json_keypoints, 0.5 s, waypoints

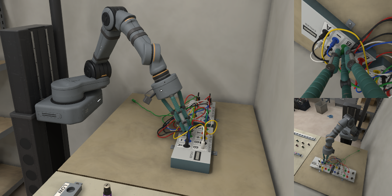R 603 -109 895, 49 -10 -86, -84 19 -50, 14. Base. Camera 668 -973 1340, -23 90 -36, 97 24 1
{"arm": {"points": [544.3, -97.2, 998.5, 617.7, -112.1, 903.2, 589.0, -105.6, 886.1]}, "base": [0.0, 0.0, 0.000]}

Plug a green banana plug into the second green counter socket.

{"arm": {"points": [539.5, -95.3, 1009.4, 612.6, -110.2, 913.9, 584.3, -103.8, 897.1]}}
